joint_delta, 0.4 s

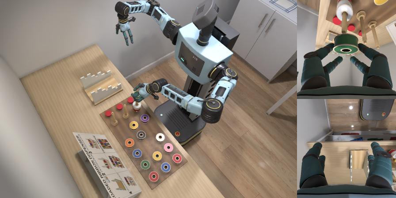R joints -63 73 89 122 97 -115 -73, 296 -454 288, 0 0 -100, 0 100 0, 112, tips 19 -66 131, 19 66 131, -19 66 131, -19 -66 131. L joints 106 29 -108 113 -103 41 125, 470 -64 222, 34 -54 -77, 85 53 0, 50, tips 19 32 131, 19 -34 131, -19 -18 129, -19 17 129. Torso joints 694. Base. Camera 860 524 1333, -33 -40 -86, -81 59 4

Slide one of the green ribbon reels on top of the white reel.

R500500500500501500500500 L499478506488496502513485t500485497i500524495m500507498r500493498 B500500500
